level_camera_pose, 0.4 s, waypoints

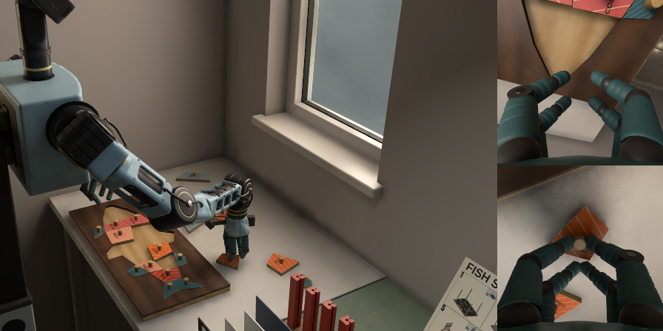R -7 1025 1489, 0 100 0, -27 0 96, 9, tips 19 -13 131, 19 12 131, -19 7 131, -19 -6 131. L -446 974 1715, 0 100 0, -64 0 -77, 23, tips 19 20 131, 19 -19 131, -19 -19 131, -19 19 131. Base. Camera 1872, 1 44 90, 100 -3 0
R498756622500600500473500596009t500500500i500500500m500500500r500500500 L388744679500600500436500423023t500500500i500500500m500500500r500500500 B500500500

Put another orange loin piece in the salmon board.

R498750622500600500471500596000t500508496i500487494m500486493r500514493 Lm500501500r500499500
